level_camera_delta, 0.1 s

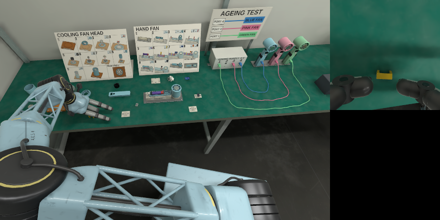R -423 745 473, 4 98 20, 99 -1 -11, 30, tips 0 -28 158, 30 124 157, 0 25 160, -30 125 157. Camera 796, 0 83 55, 100 0 0

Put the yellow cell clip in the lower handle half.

R500505500500500500501t500500500i500501500m500500500r500500500
